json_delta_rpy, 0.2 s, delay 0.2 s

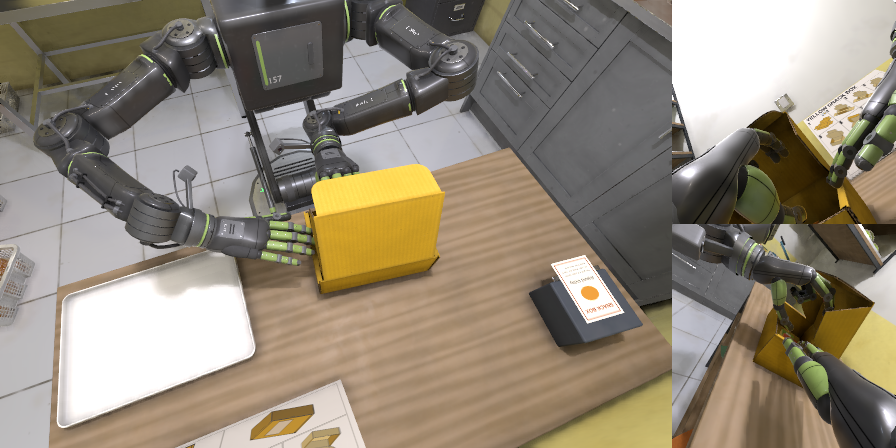R 512 -184 862, 8 23 -97, 30 92 24, 30, tips 56 104 75, 27 143 97, 4 154 101, -18 144 97, -40 124 85. L 533 -43 941, 86 -11 -50, -49 7 -87, 64, tips 15 -7 124, 24 -87 125, 6 -87 125, -10 -40 66, -21 -39 60. Base. Camera 791 -144 1447, -43 17 -89, 35 94 1

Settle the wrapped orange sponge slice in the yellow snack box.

{"right": {"grip": 0.28}, "left": {"position": {"x": 6.4, "y": -0.5, "z": -10.2}, "rotation": {"roll": 1.4, "pitch": 9.1, "yaw": 0.2}}}
